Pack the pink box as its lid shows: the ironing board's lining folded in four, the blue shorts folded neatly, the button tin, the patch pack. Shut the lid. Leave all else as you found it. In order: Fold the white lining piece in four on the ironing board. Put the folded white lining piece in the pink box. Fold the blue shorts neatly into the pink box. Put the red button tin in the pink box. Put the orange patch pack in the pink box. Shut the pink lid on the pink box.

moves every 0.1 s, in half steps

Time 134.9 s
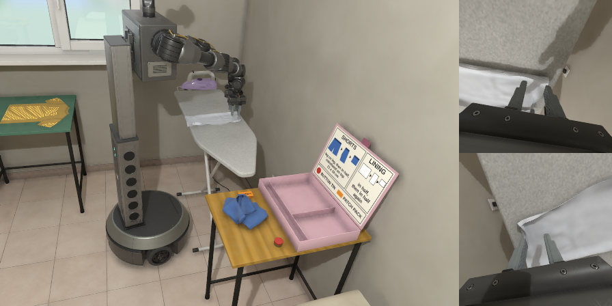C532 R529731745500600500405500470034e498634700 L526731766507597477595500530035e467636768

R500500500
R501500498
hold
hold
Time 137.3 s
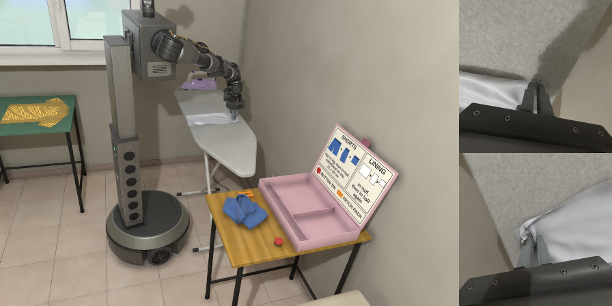C532 R528738745500600500405500470008e491640702 L525737766508597477595500530008e465640765

hold
hold
hold
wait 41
R493504490500502500500e537488477 L489506500500498500500e494494532
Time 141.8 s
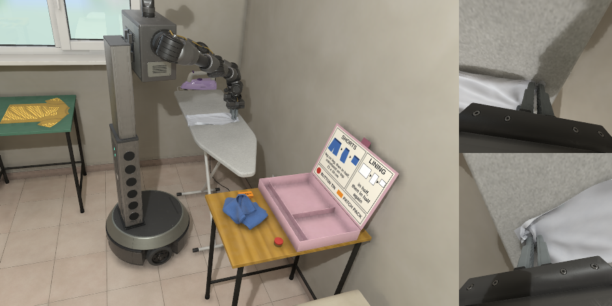C532 R528738745501600500405501470008e491640702 L525737766508597477595499530008e465640765

R490492493503500499500e568474456 L486496496501498498500
R493480497505498498500e574476448 L489484495501500498500
R496474500506498496500e561478453 L493476497501502498500e479492561
R490470498506500496500 L492472499502502496500e475498555
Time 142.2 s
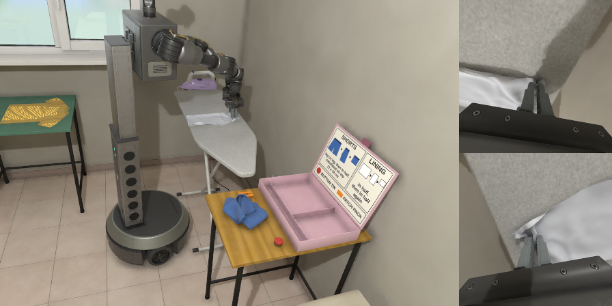C532 R526734744503600504405504470008e505635693 L523734765510597478595497530007e462638779

R483462494509500495500 L485462495501500492500
R479452493511500494500 L479452493503500488500
R470450489515498487500 L467450490506500483500e438508593
R458452485517498481500 L456452485508500477500e428520586
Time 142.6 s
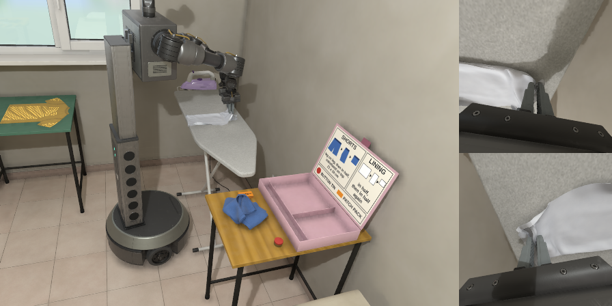C532 R521725743511599513406515470008e517630681 L518725764520596482594486530007e453638797

R451452482521498479500 L448450483510500474500e426520576
R447452482523496478500 L445448481511500472500
R447460482522496475500 L445460481511500472500
R449474481519496473500 L446474480511500472500
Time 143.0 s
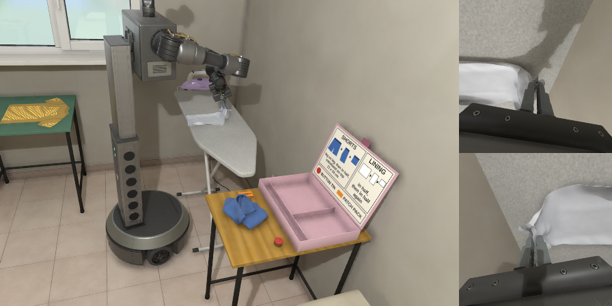C532 R510715739528592529411536472008e523628671 L507715760540591490589464528007e439642811

R451484482517496473500 L447484480511500470500
R453488483517496473500 L450486484511500470500
R466490489514496480500 L462492487507500479500
R484496497 L483498494504500491500
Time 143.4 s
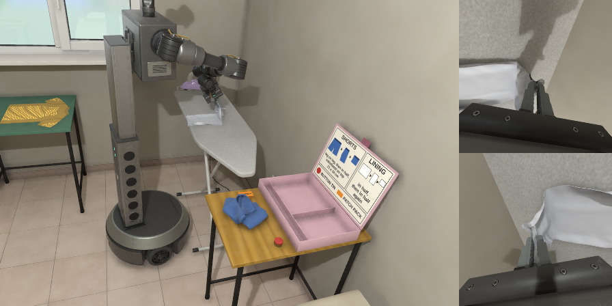C532 R502712736541582539419553475008e520631674 L498712757556583495581447526007e428647816

hold
hold
hold
hold
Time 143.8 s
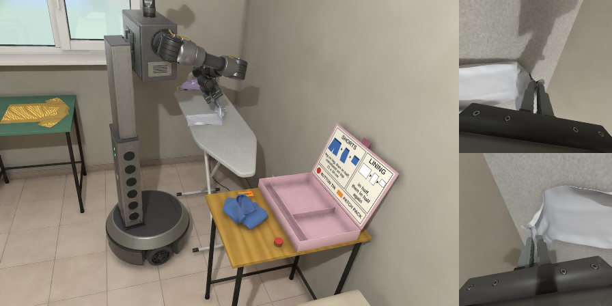C532 R502713736541582539419553475008e520632674 L498712757556583496581447525007e427647816

hold
hold
R498498499
hold
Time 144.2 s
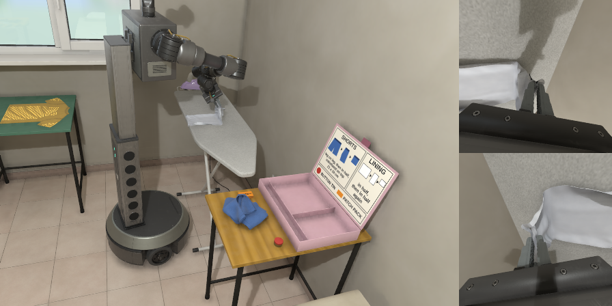C532 R502713736541582539419553474008e520632675 L498712757556583496581447525007e427647816

R500500500 L500500500
hold
hold
hold
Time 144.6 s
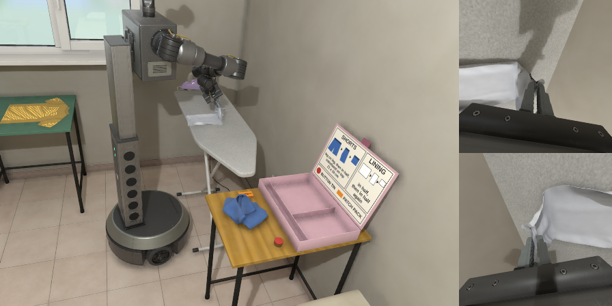C532 R502713736541582539419553474008e520632675 L498712757556583496581447525007e427647816

hold
hold
hold
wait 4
B499500500
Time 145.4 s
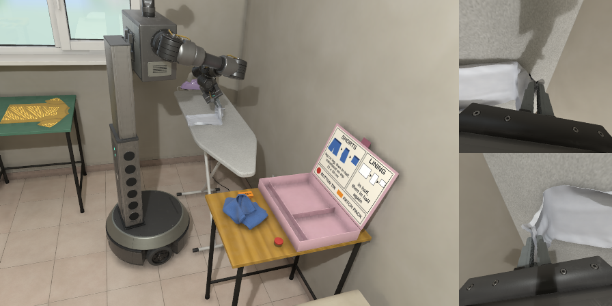C532 R502713736541582539419553474008e520632675 L498712757556583496581447525007e427647816

B490500500
B476500500
B462500500
B455500500
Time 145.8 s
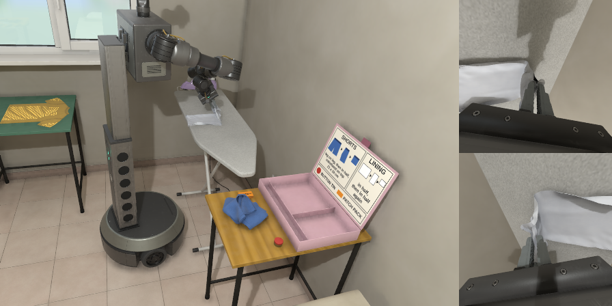C532 R492713731541583539419552474008e511632670 L488713752555583496581448525007e419647812

B456500499
B466500499
B481500500
hold
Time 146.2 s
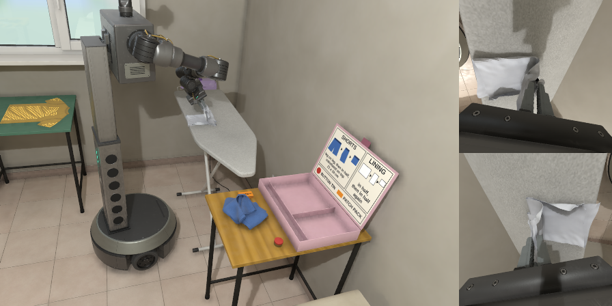C532 R479712724542582539419554475008e498632663 L475711745556583496581446525007e406647805

hold
hold
hold
hold
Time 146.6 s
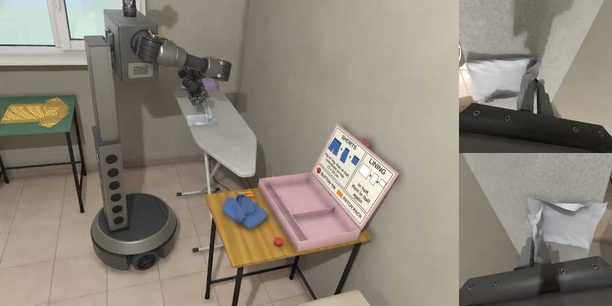C532 R481713725541582539419553475008e499632664 L477712746556583496581447525007e406647805

hold
hold
hold
hold
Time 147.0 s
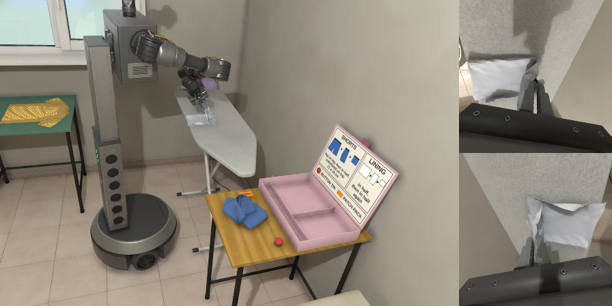C532 R481713725541582539419553475008e499632663 L477712746556583496581447525007e406647805

hold
hold
R478518495504500491500 L477518492502500490500
R462538492508498482500 L459538488506500481500
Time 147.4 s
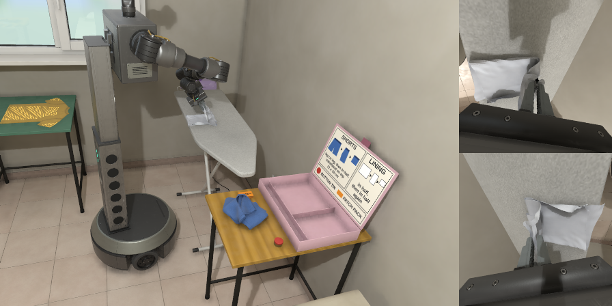C532 R478716724545580540421557475008e497633665 L474715745559581497579443524007e404649806

R455542493509498480500 L448542489506500481500e407560506
R460532495508498482500 L453532492504500482500e413554498
R463530494507498485500 L458532492504500482500e422554489
R468530492508498488500e459566493 L466530493505500485500e438550481
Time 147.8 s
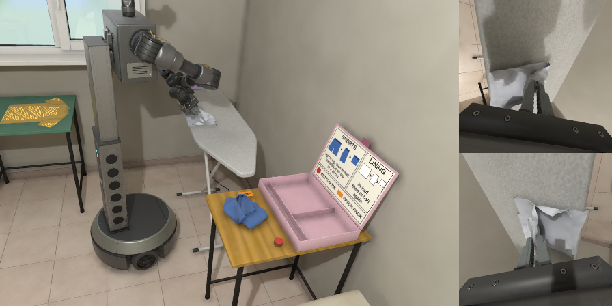C532 R470722724553571546429567477008e487646670 L465722743568573499571433522007e386661805

R474532490505500489500e464568477 L472532494505500489500e458544477
R479532488502500490500e469558477 L476532491504498491500e470536473
R478532490502500490500e474544484 L476534491503498488500e477534472
R476530491504500491500e477532492 L472532494503500488500e477532474
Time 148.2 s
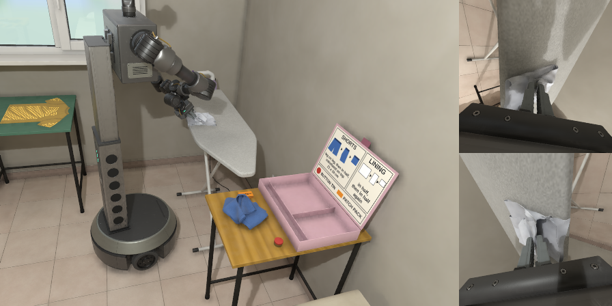C532 R465729721558566547434573479008e480658666 L459729741573568501566428521007e379668800

R476526494503500493500e480522500 L474530495504500491500
R486516496e488510501 L485518495
R496506498501500498500e497502501
Re500498500
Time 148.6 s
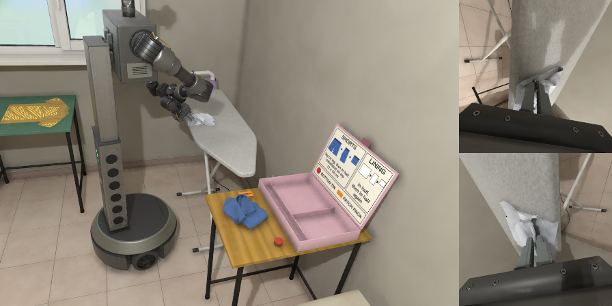C532 R462732721560564548437575480008e478662665 L456732741575566502564426520007e376672797

hold
hold
hold
hold
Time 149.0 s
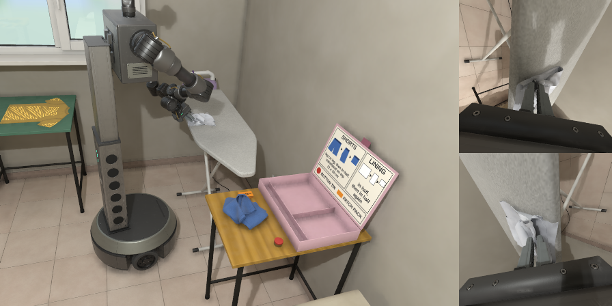C532 R462732721560564548437575480008e478661666 L457732741575566502564426520007e376672797

hold
R493500497 L493500497
R487502494500500500519 L486502496500500500519
R489502495 L486502496
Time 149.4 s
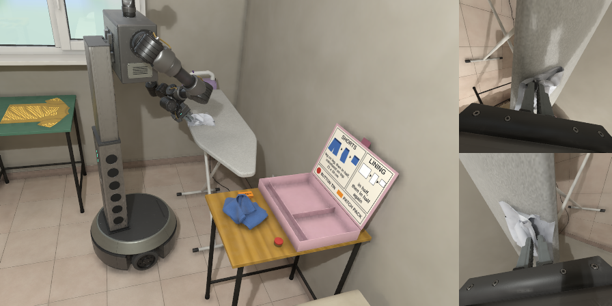C532 R461733720560564548436575480017e477663664 L455733740575566502564426520010e375673797

hold
hold
R498498499 L500500500500500500503
R492492494e502516472 L492492499
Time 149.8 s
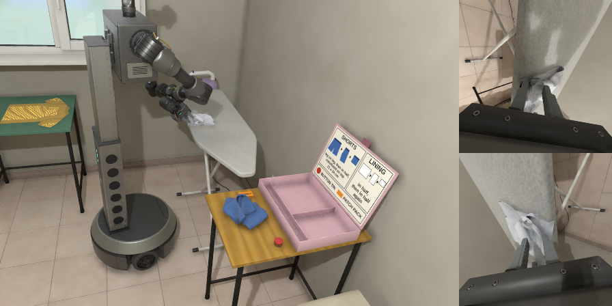C532 R460732720560564548436575480027e476664663 L454732740576565502564426520029e375673797

R484484486500500500504e503526455 L480482495
R481478483e498528451 L474478495
R481476483500500500506e496526456 L476478496500500500504
R481478485e492524459 L477478498
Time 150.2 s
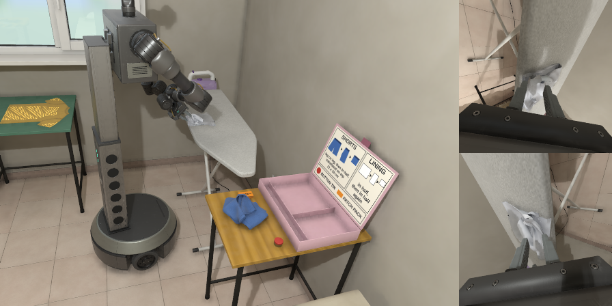C532 R456728717560564548436574480027e476670653 L449728739575566502564426520033e371673797

R483476484501500503512e492524459 L478476501500500500506
R497464479501496512500e511514441 L480464511497502507500
R510450469501492522512 L484450521491502516505
R517448468503492528500 L489446524489502519500
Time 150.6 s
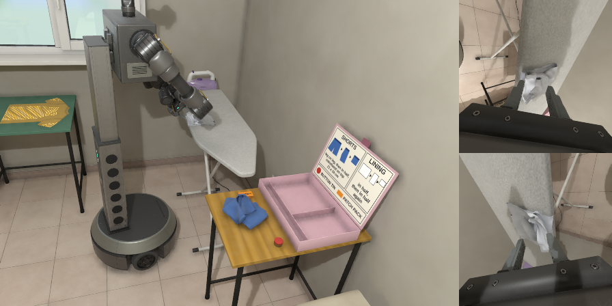C532 R456719712551570550429567478044e477674640 L445719742571571498569432522044e370668803

R515452472504492526500 L490450522492502518500
R512462479502494519500 L491462520493502515500
R505480489 L490482513
R499492497501498503500 L493496506
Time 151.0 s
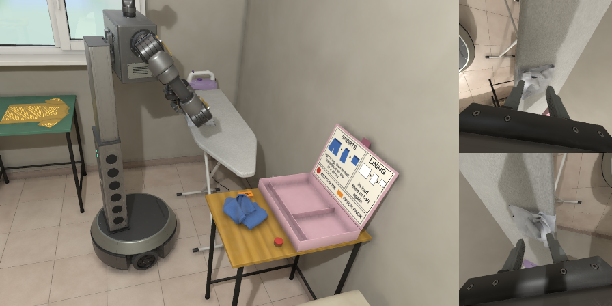C532 R458713708541575552423559476044e478676624 L444713745565576495575438524044e375652815

hold
hold
R503502512496500505509 L512502499499502508509
R512504517491502509500 L521504503497500512500
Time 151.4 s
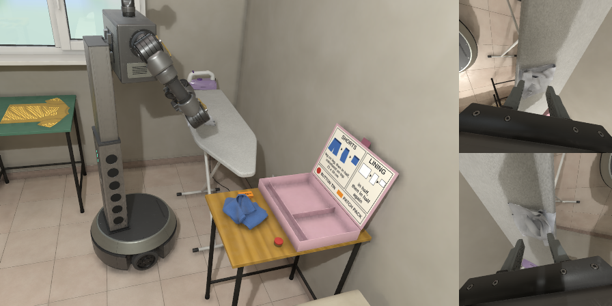C532 R458713710539577551421556475053e475678622 L445713745563578494576440524048e380648816

R515502520492502512500 L523504513500498515500
R518502515491502511508 L520506514499498517509e598428496
R522500519488504512500e329562519 L525506518497498521500e596430487
R528506520484506517500e325542561 L531508523497498527500e596430478
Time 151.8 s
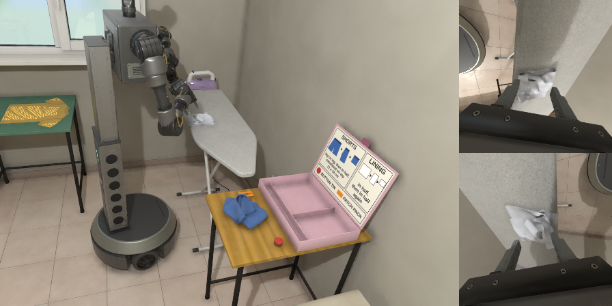C532 R463714714531585543416546472061e442693620 L450714748553585493583451526062e400633816

R523508517486504516500e377516572 L529506522499498526500
R512508508491502509500e452504533 L520504514499498517500
Re512500492
Re528500477
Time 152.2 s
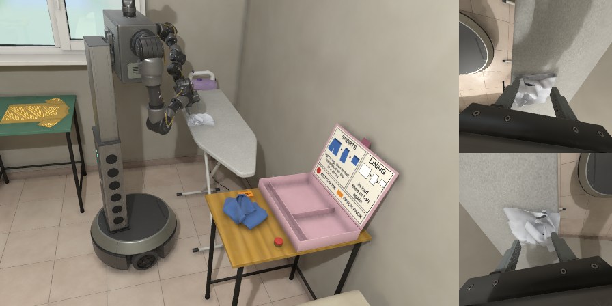C532 R465716715526589538413539470061e427695629 L454715750544589493587459527062e409626814

R503498499500502500509e522498486 L501498498501502503508
R514502513492502507500e488498536 L516502507499500513500
R523506526485504518500e467492582 L534506518496498523500
R518506524488502517500e485492561 L530506516498498519500
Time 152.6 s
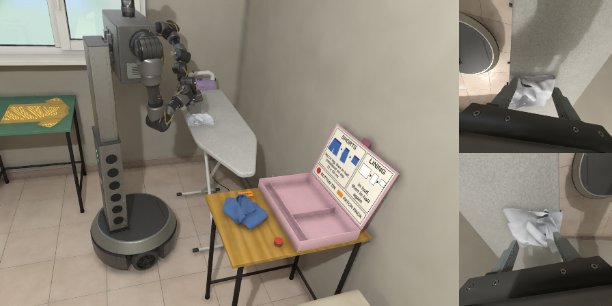C532 R468716718520593532409530470070e425695635 L458716752535593492591469528070e414622812

Re513496515 L514502508499500508500
R501500498497500501500e525500487 L501498498499500502500
Re527500484
Re526500486
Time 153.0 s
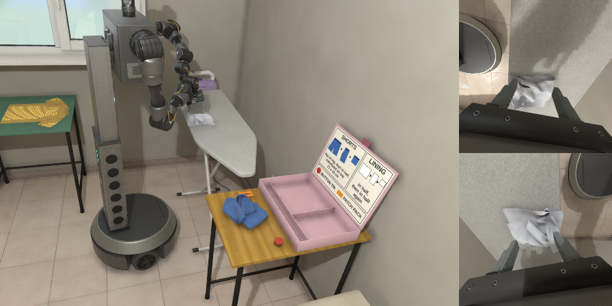C532 R469716718518593530409528469070e429694636 L459715752533594491591471528070e415621811

R505502504498502504509e522498501 L506502505500500504509
R520506518490504513500e512490545 L525506513497500516500
R525506527485504518500e510484570 L536506518496498523500
R516504518490502513500e517488545 L525502512497498516500
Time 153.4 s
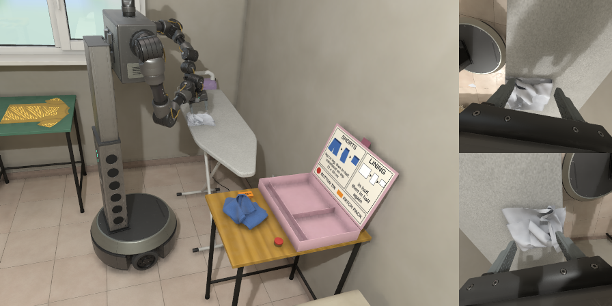C532 R472717722510597524406518470079e432692643 L464717755523597490594481529079e419619808

R505500504496500505500e526494510
Re529496494
Re529496494
Re531496494
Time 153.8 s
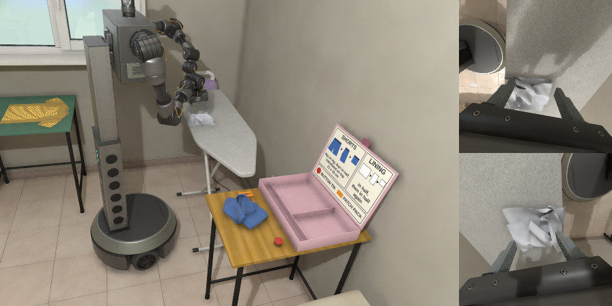C532 R472717722510597523406517470079e438691644 L464716755522597490594482529079e420618808

Re532494497
R507502508497500503509 L508502506499500506509
R519506517488502512500e520480548 L525504513498500519500
R522504523485504518500 L533502515496498523500
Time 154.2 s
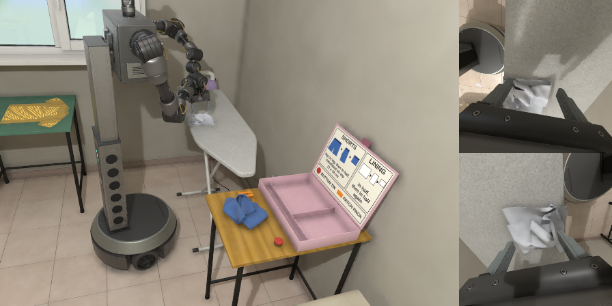C532 R475718724505598518405510470088e443689648 L467717756513598489595490529088e423617806

R515502516490502513500 L523500508498498514500
R505500504 L507500503
hold
hold
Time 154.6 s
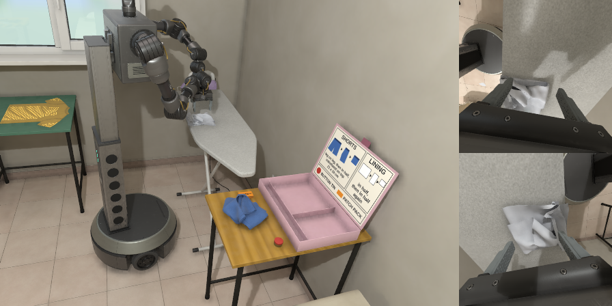C532 R476718726501599515405505470088e444687653 L469717757509599488595494530088e426616803

hold
hold
L502502501
hold
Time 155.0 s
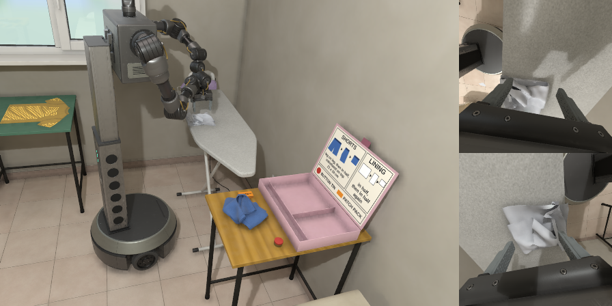C532 R476718726501599515405505470088e444687653 L469717757510599489595494530088e426616803

hold
hold
hold
L500498500
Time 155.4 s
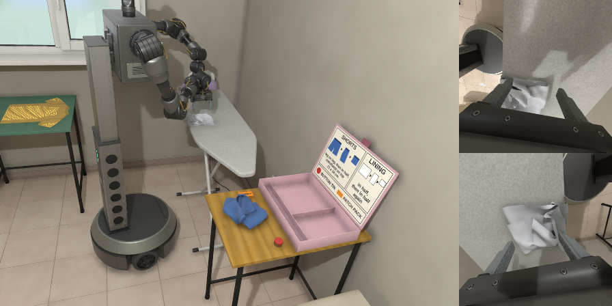C532 R476718726501599515405506470088e444687653 L469717757510599489595494530088e426616803

hold
hold
hold
hold
Re517494501
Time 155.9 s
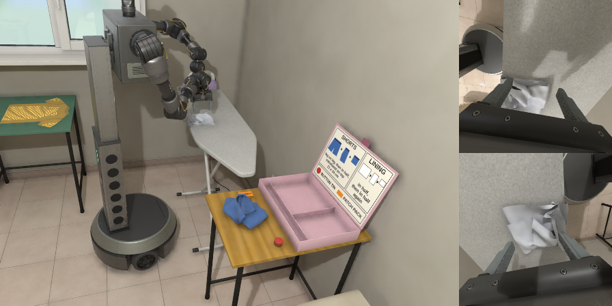C532 R476718726501599515405506470088e444687653 L469717757510599489595494530088e425616803

Re530490502
Re535488505
Re532486506
Re533484509
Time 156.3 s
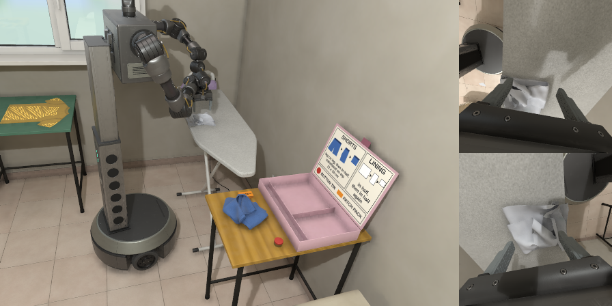C532 R476718726501599515405506470088e451684654 L469717757510599489595494530088e425616803

Re535482509
Re537480510
Re531482510
hold
